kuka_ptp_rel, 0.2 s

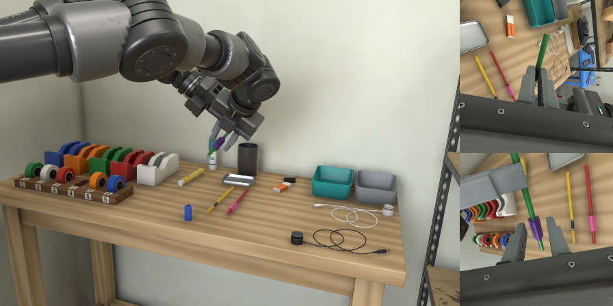R joints 103 -7 -130 43 -15 58 -39, 666 99 162, -12 63 -77, 66 -53 -53, 30. L joints 114 30 -123 96 -28 -11 -1, 711 140 194, 65 -39 -65, 13 -79 60, 6. Torso joints 671. Camera 336 -746 404, 37 88 -29, 93 -38 2

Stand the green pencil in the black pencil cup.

R: PTP_REL {A1 0.00, A2 -0.05, A3 -0.01, A4 -0.08, A5 0.00, A6 0.05, A7 0.02}
R: GRIP(39.8)
L: GRIP(0.4)
